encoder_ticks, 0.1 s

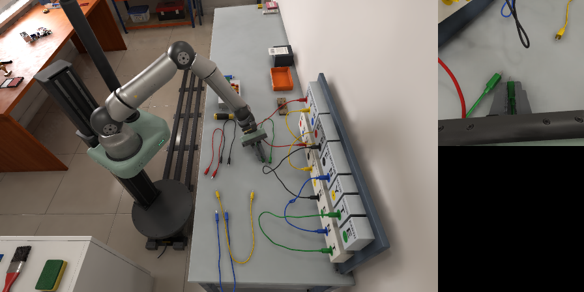R joints -61 61 -20 93 -63 43 -40, 567 295 817, 68 -46 -57, -57 -82 0, 11. Torso joints 533. Base. Camera 809 -284 1710, -39 48 -79, 84 53 -10
1355,2746,1823,3105,1327,2538,1595,11,533,0,0,2048

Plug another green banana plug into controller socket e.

1354,2746,1822,3107,1326,2536,1596,0,533,0,0,2048
